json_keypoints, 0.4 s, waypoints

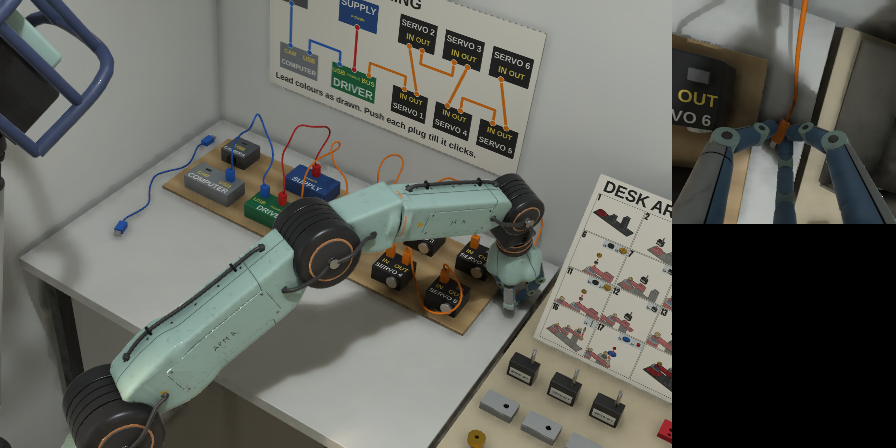R 635 -323 15, 26 -7 -96, -28 -96 -1, 9, tips 0 -17 146, 8 7 144, -8 7 144. Base. Camera -564 -673 1152, 66 40 -64, 56 -83 5
{"arm": {"points": [603.0, -315.2, 130.5, 638.7, -309.2, 15.2, 630.6, -337.2, 14.9], "thumb": [0.0, -16.8, 146.1], "index": [7.6, 7.0, 144.5], "middle": [-8.0, 7.0, 143.8]}, "base": [0.0, 0.0, 0.000]}

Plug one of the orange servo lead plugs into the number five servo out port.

{"arm": {"points": [585.3, -319.2, 180.9, 619.2, -313.0, 65.5, 616.3, -332.8, 65.3], "thumb": [0.0, -11.6, 144.0], "index": [5.3, 2.5, 142.2], "middle": [-7.9, 3.9, 142.7]}, "base": [-0.1, 0.1, 0.000]}
